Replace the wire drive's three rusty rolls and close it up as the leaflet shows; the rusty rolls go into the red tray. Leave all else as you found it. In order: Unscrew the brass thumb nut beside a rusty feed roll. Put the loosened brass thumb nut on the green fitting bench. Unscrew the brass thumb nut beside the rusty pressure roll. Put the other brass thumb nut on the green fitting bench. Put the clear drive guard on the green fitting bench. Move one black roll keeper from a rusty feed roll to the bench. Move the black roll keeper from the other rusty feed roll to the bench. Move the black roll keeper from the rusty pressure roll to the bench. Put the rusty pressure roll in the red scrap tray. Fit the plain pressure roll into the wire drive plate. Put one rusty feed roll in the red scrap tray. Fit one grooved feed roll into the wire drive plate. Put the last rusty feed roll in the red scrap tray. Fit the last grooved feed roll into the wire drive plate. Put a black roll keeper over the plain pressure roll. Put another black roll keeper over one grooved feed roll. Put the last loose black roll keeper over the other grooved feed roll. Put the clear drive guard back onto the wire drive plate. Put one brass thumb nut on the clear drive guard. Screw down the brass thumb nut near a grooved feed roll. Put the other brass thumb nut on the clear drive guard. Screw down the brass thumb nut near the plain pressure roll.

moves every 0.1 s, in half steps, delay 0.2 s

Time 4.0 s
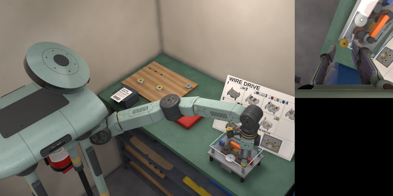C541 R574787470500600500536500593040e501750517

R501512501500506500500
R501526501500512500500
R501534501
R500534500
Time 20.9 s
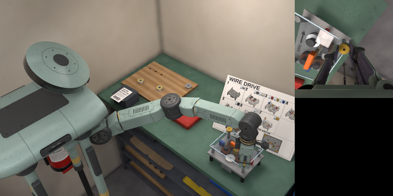C541 R575797471500600500482500402026e502753522

R500500500500386500500
R500500500500390500500
R500500500500390500500
R500500500500388500500
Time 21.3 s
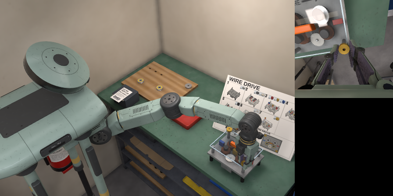C541 R574797471500600500561500420026e501752522

R500500500500388500500
R500500500500390500500
R500500500500388500500
R501500501500396500500e500502497
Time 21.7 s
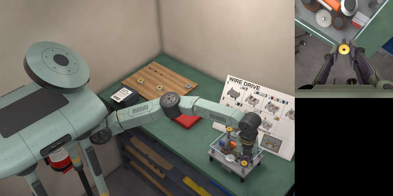C541 R574797471500600500599500489026e501751522

R501500501500434500500
hold
R501500501500496500500
hold
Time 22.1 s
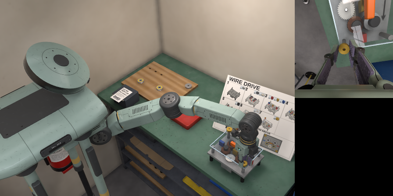C541 R574797470500600500584500555026e501751521

R501500501500500500515
R501500501500502500510
R500500500500512500500
R499500499500548500500
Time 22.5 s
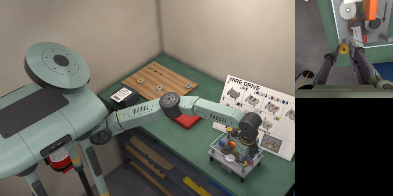C541 R575797471500600500583500556028e501751521

R499500499500588500500
R500500500500608500500
R500500500500612500500
R500500500500612500500
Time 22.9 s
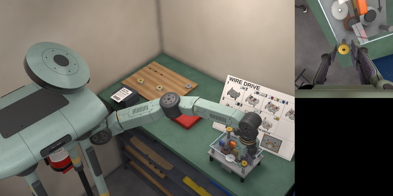C541 R575797471500600500597500526036e501751521

R500500500500612500500
R500500500500612500500
R500500500500612500500
R500500500500612500500
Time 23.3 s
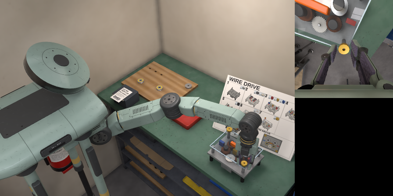C541 R575797471500600500585500447036e501752521

R500500500500612500500
R500500500500612500500
R500500500500610500500
R500500500500612500500
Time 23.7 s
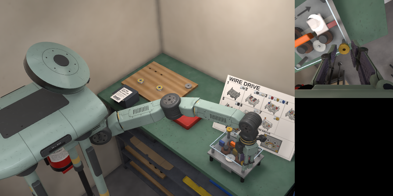C541 R575797471500600500518500402036e502753521

R500500500500612500500
R500500500500612500500
R500500500500610500500
R500500500500612500500
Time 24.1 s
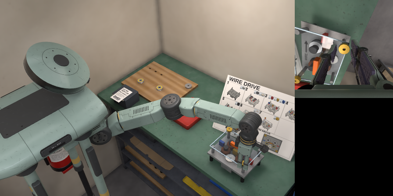C541 R575797471500600500441500419036e502753521

R500500500500610500500
R500500500500610500500
R500500500500612500500
R501500499500612500500
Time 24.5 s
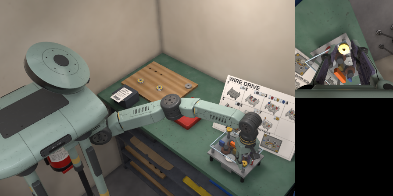C541 R575797471500600500401500488036e502754521

R501500499500614500500
R500500500500612500500
R500500500500610500500
R500500500500610500500
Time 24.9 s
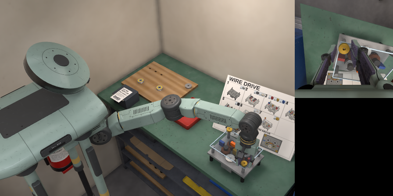C541 R575797470500600500431500573036e502754521

R500500500500610500500
R500500500500612500500
R500500500500604500482
R500500500500564500500
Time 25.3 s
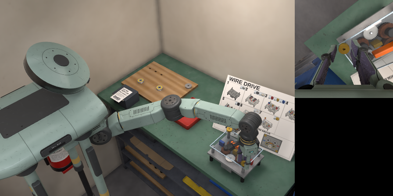C541 R575797471500600500495500600036e502755521

R500500500500516500500
R500500500500456500500
R500500500500412500500
R500500500500392500500
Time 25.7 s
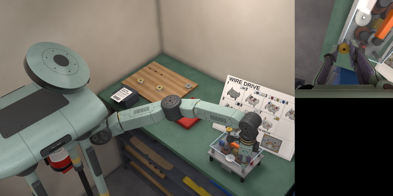C541 R575797470500600500541500591027e502755521

R500500500500386500500
R500500500500390500500
R500500500500388500500
R500500500500386500500
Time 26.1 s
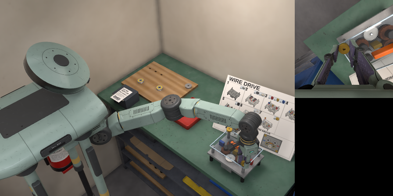C541 R575797470500600500471500596026e502754521

R500500500500388500500
R500500500500388500500
R500500500499388501500e501504499
R500500500499388501500
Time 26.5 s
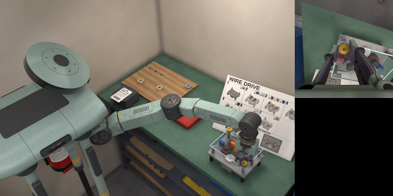C541 R575797471500600500410500544026e502754521

R500500500500390500500
R500500500500386500500
R500500500500388500500
R500500500500390500500
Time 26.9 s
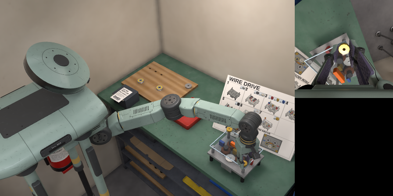C541 R575797471500600500411500455026e502754521

R500500500500390500500
R500500500500388500500
R500500500500388500500
R500500500500388500500
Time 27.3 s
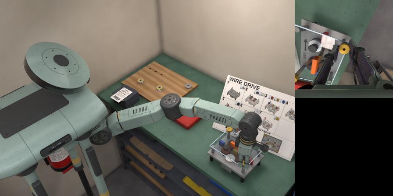C541 R575797471500600500463500407026e502753521

R500500500500390500500
R500500500500388500500
R500500500500388500500
R500500500500390500500
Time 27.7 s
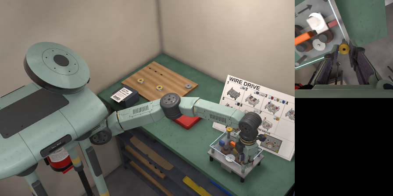C541 R574797471500600500542500409026e501752521

R501500501500386500500
R501500501500390500500
R501500501500388500500
R501500501500390500500e500502503
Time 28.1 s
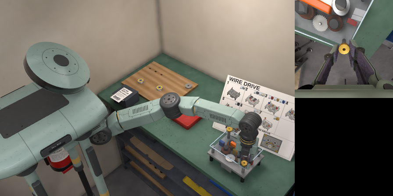C541 R574797471500600500595500469026e501751521

R501500501500394500500
R501500501500434500500
hold
hold
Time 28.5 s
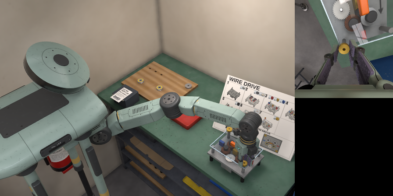C541 R575797470500600500585500553026e501751521

hold
R501500501500502500515
R501500501500512500510
R500500500500550500500
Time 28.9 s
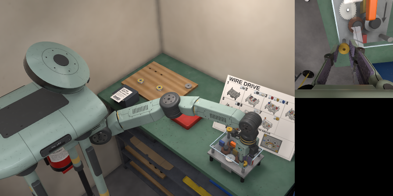C541 R575797470500600500583500556026e501751521

R499500499500588500500
R499500499500608500500
R500500500500612500500
R500502500500612500500
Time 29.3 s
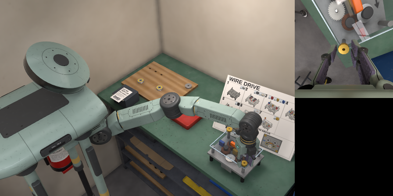C541 R575797471500600500599500516036e501751521

R500500500500612500500
R500500500500614500500
R500500500499610499500
R500500500499612499500
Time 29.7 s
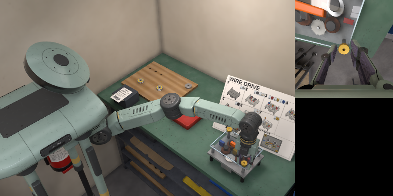C541 R575797471500600500579500438036e502752521

R501500501500612500500
R500500500500610500500
R500500500500610500500
R500500500500612500500
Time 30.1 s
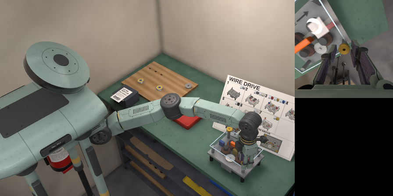C541 R575797471500600500509500400036e502753521

R500500500500612500500
R500500500500610500500
R500500500500610500500
R500500500500612500500
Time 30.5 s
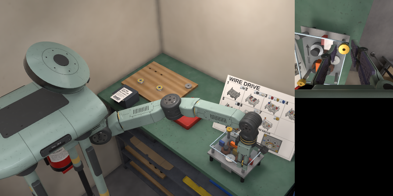C541 R575797471500600500433500426036e502753521

R500500500500612500500
R500500500500614500500
R500500500499612499500
R501500499499612499500
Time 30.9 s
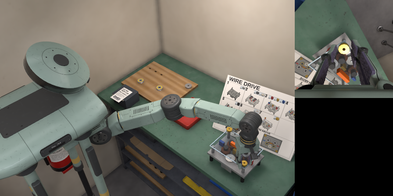C541 R575797471500600500400500498036e502754521

R500500500500612500500
R500500500500610500500
R500500500500610500500
R500500500500612500500
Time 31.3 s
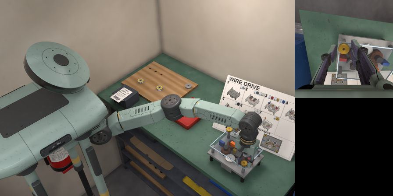C541 R575797471500600500430500572036e502754521

R500500500500610500500
R500500500500612500500
R500500500500604500482
R500500500500566500500
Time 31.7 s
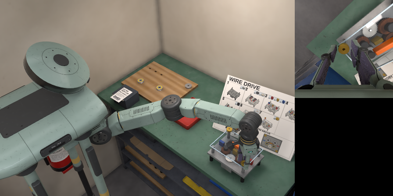C541 R575797471500600500505500600036e502755521

R500500500500516500500
R500500500500456500500
R500500500501414499500
R500500500501396499500
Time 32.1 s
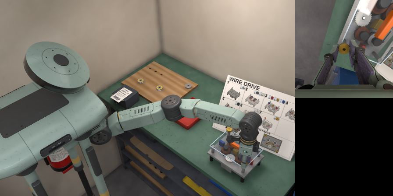C541 R575797470500600500537501593027e502755521

R500500500500392500500
R500500500500394500500
R500500500500390500500
R500500500500390500500
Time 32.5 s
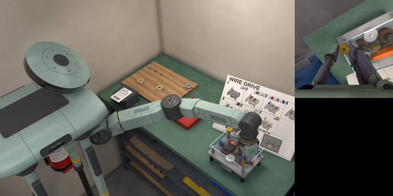C541 R575797470500600500464500593026e502754521

R500500500500392500500e501506499
R500500500499394501500
R500500500499394501500
R500498500500390500500
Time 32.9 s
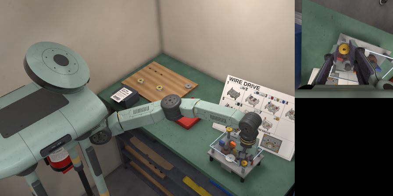C541 R575797471500600500408500539026e502754521

R500498500500390500500
R500498500500392500500
R500498500500394500500
R500498500500394500500
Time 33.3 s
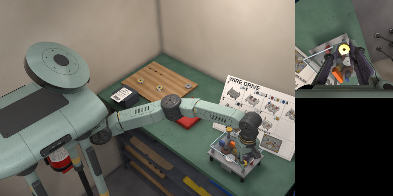C541 R575797471500600500408500461026e502754521

R500498500500390500500
R500498500500390500500
R500498500500400500500
R500498500500434500500
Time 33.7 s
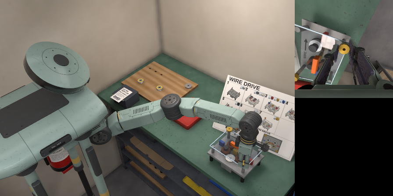C541 R575797471500600500462500407026e502753521

R500498500500476500500
R500500500
hold
R500498500
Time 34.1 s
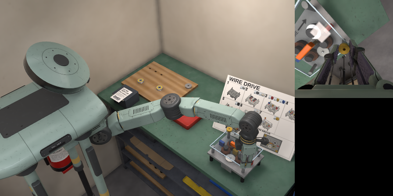C541 R575796471500600500500500400026e502753521

R497482503500502500500
R491468510500504500500
R469470531500510500500
R447482552500518500500
R429496568499522501500
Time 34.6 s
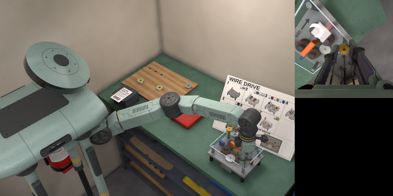C541 R573792472500600500498500400026e501751522

R421504574499522501500
R420510576500524503500
R419514577500524503500
R420516579500524503500
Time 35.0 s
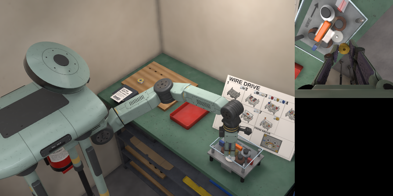C541 R558792486502600500483500401026e496749545

R420518579500524503500e445520593
R420520576500524503500e436508588
R421522574500524503500e426490581
R421522574500524503500
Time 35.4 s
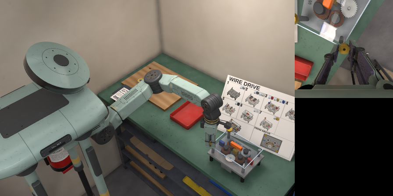C541 R541795503501600500465500406026e484752567

R420524579500524503500
R421526577500524503500
R423528576500524503500
R421528574500524503500
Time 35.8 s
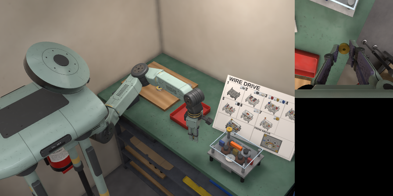C541 R525800519501600500450500414026e468752584

R420528576500524503500
R421530574501524501500
R424530574500524500500e388522539
R424532574499524501500e380510531
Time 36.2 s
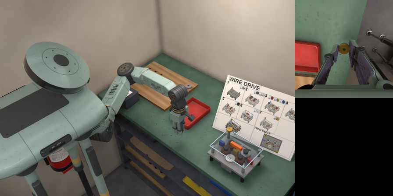C541 R508806535500600500435500424026e448758597

R424536574500524503500e382516522
R425538570501524501500
R425542570501524501500
R435544562500522500500
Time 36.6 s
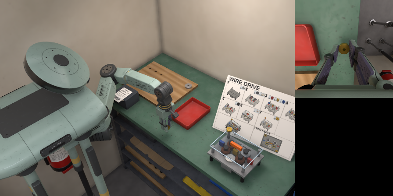C541 R492813550500600500423500437026e423763604

R450546549500518500500
R472542528501512501500
R489532509501506501515
R499518501501502501513
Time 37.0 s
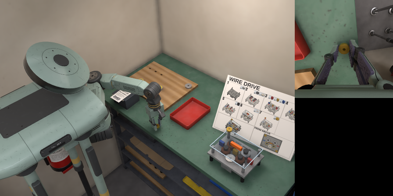C541 R479823562501600500414500449026e400772604

hold
R500500500
hold
hold
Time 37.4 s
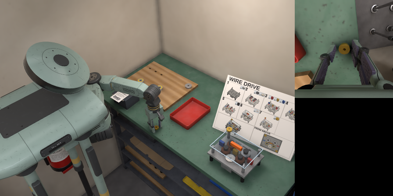C541 R478826562500600500413500450039e399774604

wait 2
R500480500500502500500
R504458498500506500500
R521444492500518500500
R539440484499530501500e550452505
R554442476499536501500e567436501
